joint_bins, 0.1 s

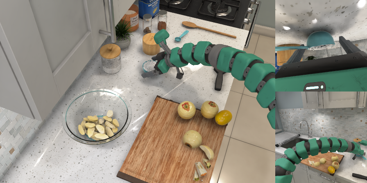R joints -10 21 29 10 25 11 -69, 806 -315 940, 76 -2 -64, 2 100 -1, 110. Torso joints 321. Camera 430 652 1973, 27 -59 -76, -92 -40 -2

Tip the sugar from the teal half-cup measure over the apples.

128 128 128 128 128 128 128 255 128
